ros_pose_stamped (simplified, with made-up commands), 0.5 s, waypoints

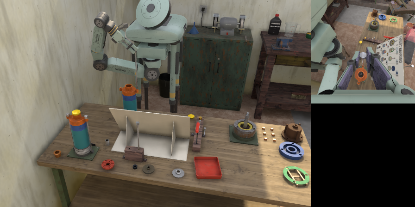R 452 -52 548, -18 68 -71, 97 26 0, 18. Base. Camera 1957 408 1142, -83 -18 -53, -21 98 0
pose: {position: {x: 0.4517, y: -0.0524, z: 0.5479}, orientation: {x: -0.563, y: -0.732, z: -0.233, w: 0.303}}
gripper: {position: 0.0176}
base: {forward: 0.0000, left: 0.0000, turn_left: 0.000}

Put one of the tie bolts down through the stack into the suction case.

pose: {position: {x: 0.4525, y: -0.0528, z: 0.5325}, orientation: {x: -0.561, y: -0.729, z: -0.237, w: 0.311}}
gripper: {position: 0.0084}
base: {forward: -0.0002, left: 0.0001, turn_left: 0.000}
